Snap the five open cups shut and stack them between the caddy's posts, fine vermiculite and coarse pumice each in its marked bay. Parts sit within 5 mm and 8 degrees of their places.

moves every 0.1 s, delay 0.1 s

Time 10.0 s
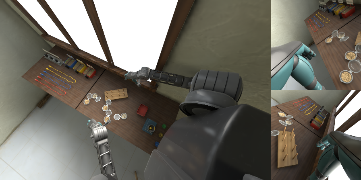C568 R490694347501600500412501547096t515488623i521606624m504606625r487607622e595628307 L426703259501600499588499453096t515512623i521394624m504394625r487393622e479644162

hold
L500493500
L500483500
L500471500
L500461500
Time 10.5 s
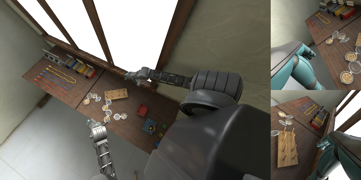C568 R490694347501600500412501547096t515488623i521606624m504606625r487607622e595628307 L426698259501600500588499453096t515512623i521394624m504394625r487393622e478644162

L500454500
L500453500
L500459500
L500467500e492498503
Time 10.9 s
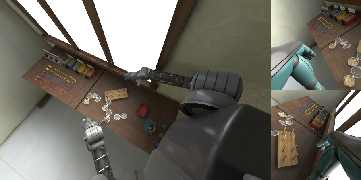C568 R490694347501600500412501547096t515488623i521606624m504606625r487607622e595628307 L426680259501600500588499453096t515512623i521394624m504394625r487393622e477643161

L500479500
L500491500
hold
hold
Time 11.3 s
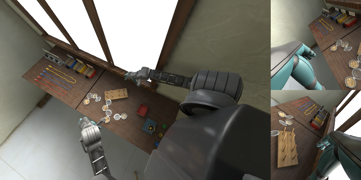C568 R490694347501600500412501547096t515488623i521606624m504606625r487607622e595628307 L426673259501600500588499453096t515512623i521394624m504394625r487393622e475643162

hold
B500500503
B500502511
B500504522
B500506534
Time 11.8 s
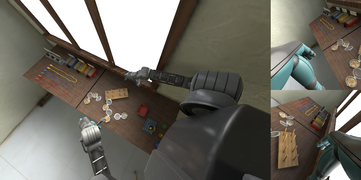C569 R492696342501600500411501546096t515488623i521606624m504606625r487607622e598630302 L428675254501600500588499453096t515512623i521394624m504394625r487393622e478645158

B500507544
B501509554
B501510562
B501512570
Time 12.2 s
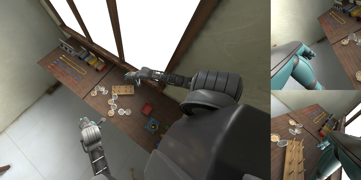C569 R488697344501600500411501545096t515488623i521606624m504606625r487607622e596631304 L426676255501600500589499454096t515512623i521394624m504394625r487393622e476646161

B502513575
B504514579
B504514581
B505513582
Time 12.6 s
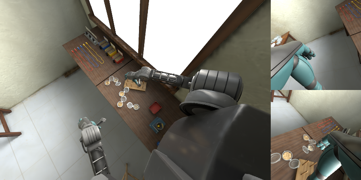C569 R491696343501600500410501544096t515488623i521606624m504606625r487607622e600630305 L430675252501600500590499456096t515512623i521394624m504394625r487393622e482645160

B506513582
B506512579
B506511575
B506510569
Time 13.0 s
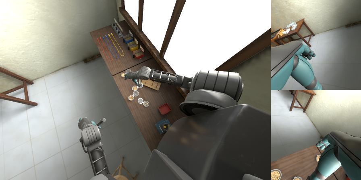C569 R487695340501600500411501545096t515488623i521606624m504606625r487607622e596629301 L425674250501600500589499455096t515512623i521394624m504394625r487393622e476644157

B506509562
B506507554
B505505544
B504504534
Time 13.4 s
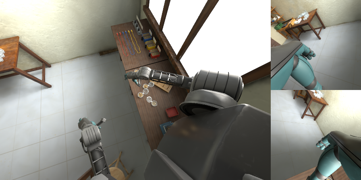C569 R489695343501600500410501545096t515488623i521606624m504606625r487607622e597630304 L428674253501600500589499455096t515512623i521394624m504394625r487393622e479645159

B503502523
B501501511
hold
hold
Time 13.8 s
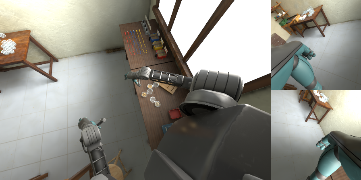C569 R491696344501600500411501546096t515488623i521606624m504606625r487607622e596630304 L428675255501600500588499453096t515512623i521394624m504394625r487393622e478645159

hold
hold
hold
hold
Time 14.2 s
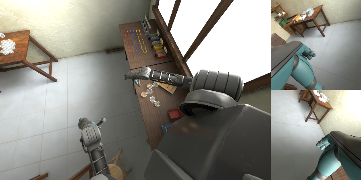C569 R491696344501600500411501546096t515488623i521606624m504606625r487607622e596630304 L428675255501600500588499453096t515512623i521394624m504394625r487393622e478645159

hold
R500502500 L500502500
R500506500e500506500 L500506500e500506500
R500511500e500512500 L500512500e500512500
R500517500e500518500 L500517500e500518500
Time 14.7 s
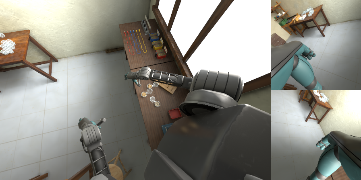C568 R491697348501600500412501548096t515488623i521606624m504606625r487607622e595630307 L426676261501600499588499452096t515512623i521394624m504394625r487393622e475645164

R500521500e500520500 L500521500e500520500
R500526500e499522499 L500526500e501522499
R500525500e499522499 L500525500e501522499
R500523500e500522500 L500522500e500521500
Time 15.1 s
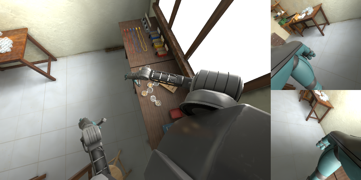C569 R491698346501600500412501547096t515488623i521606624m504606625r487607622e596630305 L427678258501600499588499453096t515512623i521394624m504394625r487393622e477645161

R500521500e500521500 L500520500e500521500
R500521500e500521500 L500521500e500521500
R500521500e500521500 L500522500e500521500
R500520500e500521500 L500521500e500521500
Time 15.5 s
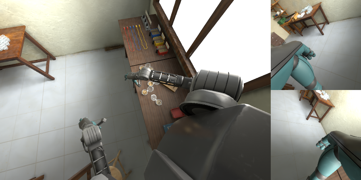C568 R491699346501600500411501546096t515488623i521606624m504606625r487607622e596630307 L428678258501600499589499454096t515512623i521394624m504394625r487393622e478645162

R500521500e500521500 L500521500e500521500
R500521500e500521500 L500520500e500521500
R500521500e500521500 L500521500e500521500
R500519500e500521500 L500520500e500521500
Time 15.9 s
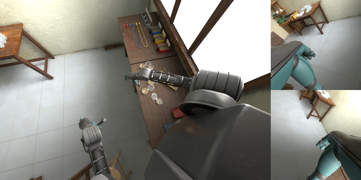C569 R495699346501600500412501547096t515488623i521606624m504606625r487607622e599630305 L431678258501600499588499453096t515512623i521394624m504394625r487393622e480645161

R500520500e500521500 L500521500e500521500
R500521500e500521500 L500520500e500521500
R500522500e500521500 L500522500e500521500
R500520500e500521500 L500520500e500521500
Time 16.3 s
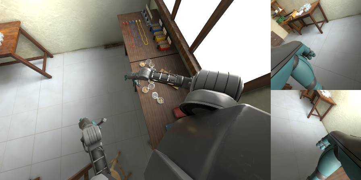C569 R491700346501600500411501546096t515488623i521606624m504606625r487607622e596631306 L428679257501600499589499454096t515512623i521394624m504394625r487393622e479646161

R500521500e500521500 L500521500e500521500
R500521500e500521500 L500520500e500521500
R500521500e500521500 L500521500e500521500
R500518500e501520501 L500518500e499521500
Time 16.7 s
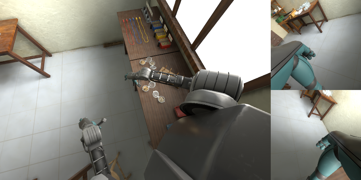C568 R493695348501600500412501548096t515488623i521606624m504606625r487607622e597627307 L428674261501600499588499452096t515512623i521394624m504394625r487393622e477642164

R500513500e502519502 L500514500e499520501
R500508501e501512501 L500508500e499513501
hold
hold
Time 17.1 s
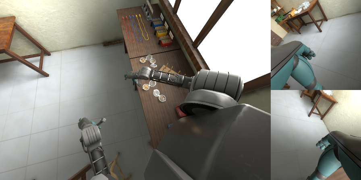C569 R492697345501600500412501547096t515488623i521606624m504606625r487607622e597631305 L429676257501600500588499453096t515512623i521394624m504394625r487393622e478646161

hold
hold
hold
R505500505500506500500t500509501i500491501m500491500r500491500 L499500495500501500500
R510501511500513500500t500512501i500488501m500488500r500488500 L499500489500502500500
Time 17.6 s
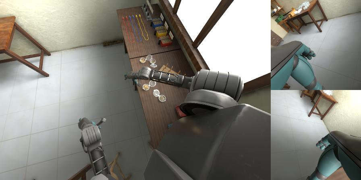C569 R492697345501600500412501547096t515488623i521605624m504606625r487606622e597631305 L429676257501600500588499453096t515512623i521394624m504394625r487393622e478646161

R516502517500521500500t500507501i500493501m500489500r500489500 L498500480500504500500
R521502523500527500500t500505500i500496500m500495500r500495500 L497500476500505500500
R524501527500531500500t500504500m500499500 L496499473500505500500
R525501528500533500500t500512501i500493500m500499500 L496499472500505500500
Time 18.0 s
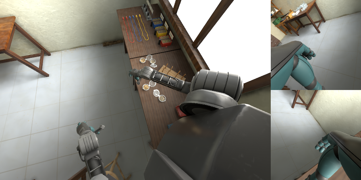C569 R500697353500600499432501573080t515499624i521594626m504594625r488594622e596635296 L428676249501600499585499448096t515512623i521394624m504394625r487393622e478645153

R524501528501533499500t500504500i500499500m500498500 L496500472500506500500
R524502528501533499500t500498500i500501500m500499500 L496500471500506500500
R524502528500533500500e479510492 L497499471500505500500
R524501528500533500500e484506504 L497499472500505500500
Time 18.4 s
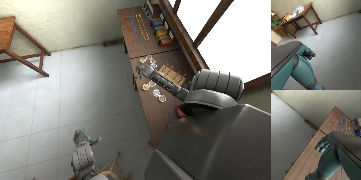C569 R510698365500600499473501596074t515503625i521592626m504593625r488594622e588642284 L426675237501600500581499441096t515512623i521394624m504394625r487393622e477641140

R525500530501532499500t500498500e481506507 L497500473500505500500
R523501529501532499500e482505513 L496500472500506500500
R523502527500533500500e480504515 L496499471500506500500
R524501528500533500500e475505514 L496499472500506500500
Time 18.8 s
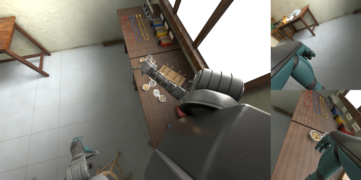C569 R520698377500600500519500598078t515500625i521593626m504593625r488594622e580644287 L425675225500600500576500435096t515512623i521394624m504394625r487393622e477635126

R524501528500532500500e470505513 L496500472500505500500
R523502528500532499500e468503517 L496500471500505500500
R523501528500532499500e468500521 L497499472500505500500
R523501528500532500500e467498524 L497499472500506500500
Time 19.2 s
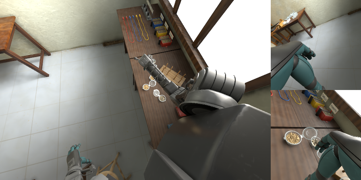C569 R530699389500600499562500578078t515500625i521593626m504593625r488594622e569646293 L423675213500600500570500429096t515512623i521394624m504394625r487393622e476625113

R524501528500532500500e465495526 L496500472500506500500
R524501527500532499500 L496500472500506500500
R523501527500532499500 L496499473500505500500
R521501527500530500500 L497499474500505500500e491461480
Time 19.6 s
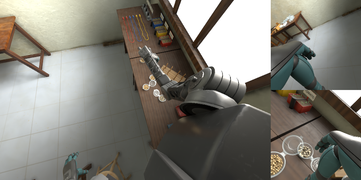C569 R540699401500600500591500542078t515500625i521593626m504593625r488594622e555644304 L422674201500600500564500423096t515512623i521394624m504394625r487393622e474611102

R517501521500524500500 L498500479500504500500e492467485
R512500514500517499500 L498500485499503500500
R507500507500509499500 L500500492
hold
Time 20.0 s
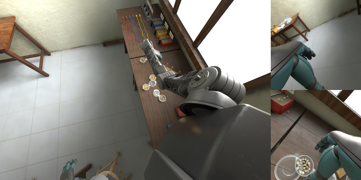C569 R547699408500600499599500511078t515500625i521593626m504593625r488594622e547637318 L421674193500600500560500420096t515512623i521394624m504394625r487393622e471598096

hold
hold
R498508501501499500500
R497516502
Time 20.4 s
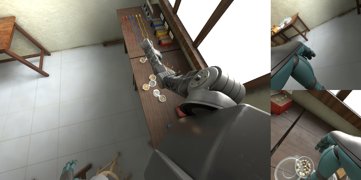C569 R547699409500600500599500510078t515500625i521593626m504593625r488594622e547636319 L421674193500600500560500420096t515512623i521394624m504394625r487393622e471597095

R497520501
R498519501
R499518501
R499516500
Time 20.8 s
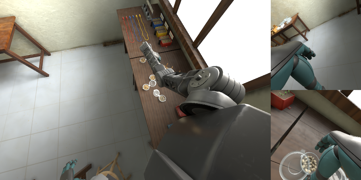C569 R546707409500600500599500511078t515500625i521593626m504593625r488594622e545634321 L421674193500600500560500420096t515512623i521394624m504394625r487393622e471597095

R500510500
hold
hold
hold
Rt501504500i500496500m500496500r500504499
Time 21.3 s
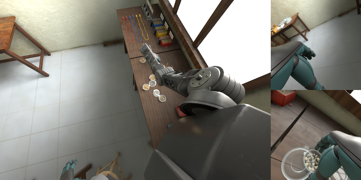C569 R546711409500600500599500511078t515500625i521593626m504593625r488594622e544633323 L421674193500600499560500420096t515512623i521394624m504394625r487393622e471597095

Rt501508501
Ri501495501m500496500r500504499
Rt501506500i501495500m500496500r500504499
Rm500496500r500504499
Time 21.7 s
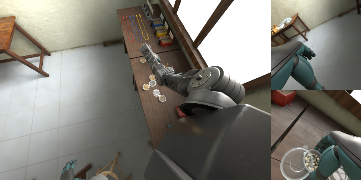C569 R546711409500600500599500511066t516507625i521588626m504589625r487598621e544633323 L421674193500600499560500420096t515512623i521394624m504394625r487393622e471597095

Rt501503500i500496500m500496500
Rt501503500i499496500m500496500r500502500
Ri499496500
Ri500496500m500497500
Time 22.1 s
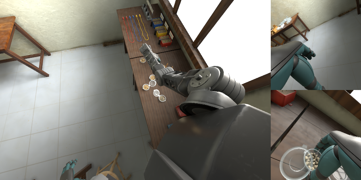C569 R546711409500600500599500511057t517511625i521583626m504584625r487602620e544633323 L421674193500600499560500420096t515512623i521394624m504394625r487393622e471597095

Rt500502500i500496500m500497500r500501500
Rt500501499i500496500m500497500
Rt499500499i500496500m500497500r500501500
R500499500m500497500r500501500
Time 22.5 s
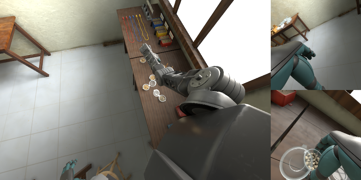C569 R546711409500600500599500511054t517511625i521580626m504580625r487603620e544633323 L421674193500600499560500420096t515512623i521394624m504394625r487393622e471597095

R500492500t500501500m500497500
R500484500t501502500m500497500r500501500
R501478500i500499500m500497500
R501477500
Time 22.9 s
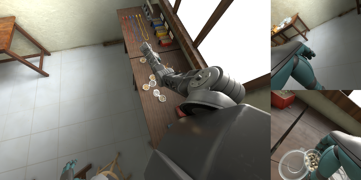C569 R546706409500600501599500511053t517510624i521579626m504577625r487604620e545634321 L421674193500600499560500420096t515512623i521394624m504394625r487393622e471597096

R500477500
R499480500
R500488500
hold
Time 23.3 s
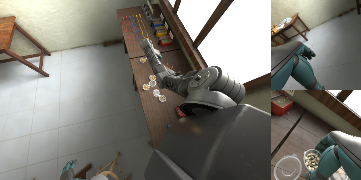C569 R546697409500600501599500511052t517510624i521579626m504575625r487604620e546636319 L421674193500600499560500420096t515512623i521394624m504394625r487393622e471597095

hold
R500500500
hold
R500498499500499500500
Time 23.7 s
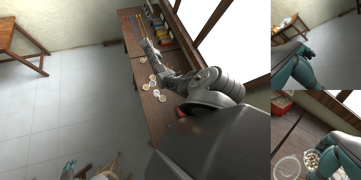C569 R546697409500600500599500511052t517510624i521579626m504575625r487604620e546636319 L421674193500600499560500420096t515512623i521394624m504394625r487393622e471597096

R503491494500497500500
R506482488500494500500
R509474481500491500500 L500500500
R510469475500488500500
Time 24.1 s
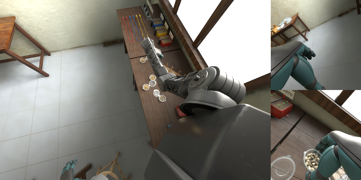C569 R547692406500600501599500517052t517510624i521579626m504575625r487604620e549638315 L421674193500600499560500420096t515512623i521394624m504394625r487393622e471597095

R513470469500486500500
R514475466500484500500e535512463
R515480464500483500500
R515483464500482500500
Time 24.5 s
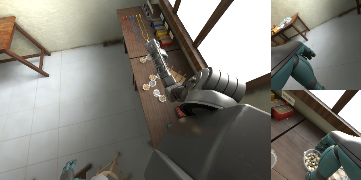C569 R552680393500600501593500538052t517510624i521579626m504575625r487604620e561645301 L421674193500600499560499420096t515512623i521394624m504394625r487393622e471597096

R515487463499482500500
R515491463499482499500e538497458
R516494463500482499500e549489461
R516496464500482500500e559480465
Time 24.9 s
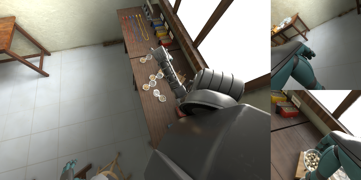C569 R558675377500600500579499561052t517510624i521579626m504575625r487604620e576646283 L421674193500600499560500420096t515512623i521394624m504394625r487393622e471597096

R515499464500482500500e563471468
R514501464500481500500e563462471
R514505463500481500500e561455472
R515507463500482500500e550453470
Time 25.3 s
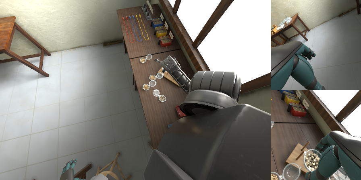C569 R564676362500600501560499580052t517510624i521579626m504575625r487604620e601634269 L421674193500600500560500420096t515512623i521394624m504394625r487393622e471597096

R515510463499482501500e536455465
R515513463499482501500e526457463
R515518464500482500500e520459465
R514522466500483500500e511465467
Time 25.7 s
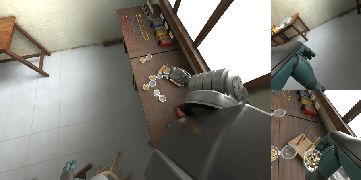C569 R571680346500600500537500593052t517510624i521579626m504575625r487604620e618615255 L421674193500600499560500420096t515512623i521394624m504394625r487393622e471597096

R513528469500485500500e497479463
R511532472500487500500e486492463
R508533478500489500500e486499474
R506531484500492500500e493500489
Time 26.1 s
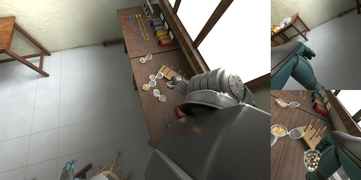C569 R576692333500600500517500599052t517510624i521579626m504575625r487604620e618606241 L421674193500600499560500420096t515512623i521394624m504394625r487393622e471597096

R504527492500495500500e500502502
R502524497e505503511
R500521500e506505515
R499520500e505505515
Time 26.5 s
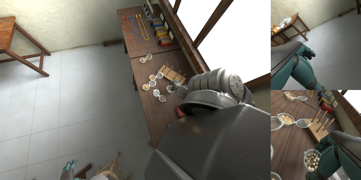C569 R577703330500600500511500599052t517510624i521579626m504575625r487604620e617607240 L421674193500600499560500420096t515512623i521394624m504394625r487393622e471597096

R499519500e504505514
R500517500e501506510
R500511500
hold
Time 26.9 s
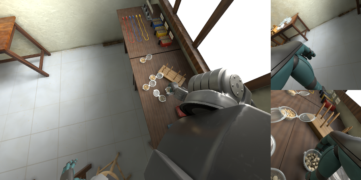C569 R577711330500600500511500599052t517510624i521579626m504575625r487604620e618609245 L421674193500600500560500420096t515512623i521394624m504394625r487393622e471598096

hold
hold
Rt499494500i500504500m500503500r500501500
Rt499491500m500504501
Rt498491500i499505500m500504501
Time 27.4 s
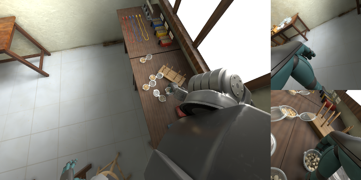C569 R577711330500600500511500599056t517508624i521581626m504577625r487605620e618610245 L421674193500600499560500420096t515512623i521394624m504394625r487393622e471597096

Ri499505500m500504501r500501500
Ri500505500m500503500
Ri500505500m500503500r500501500
Rt500501500i500504500m500503500r500501500
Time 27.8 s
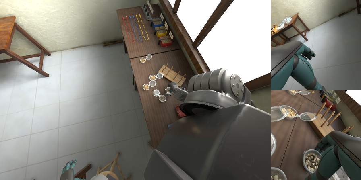C569 R577711330500600500511500599069t515501624i521587626m504581626r487606620e618610245 L421674193500600499560500420096t515512623i521394624m504394625r487393622e471597096

Rm500503500r500501500
Ri500502499r500501500
Ri500502499m500503499r500501500
Rr500501500
Rm500503500r500501500
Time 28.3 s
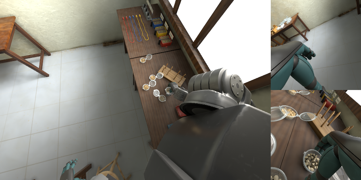C569 R577711330500600500511500599071t515501624i521591625m504585626r487607620e618610245 L421674193500600499560500420096t515512623i521394624m504394625r487393622e471597096

R500498500m500506500r500505500
R500490500
R500481500
R501474500e499490486
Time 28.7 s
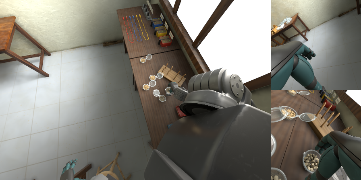C569 R577710330500600500511500599075t515502624i521592625m504591626r487612620e618609245 L421674193500600499560500420096t515512623i521394624m504394625r487393622e471597096

R499471501500499500500e490495476
R489470501500497500500e489499479
R478470504500494500500e496500492
R466472508500490500500e507501512
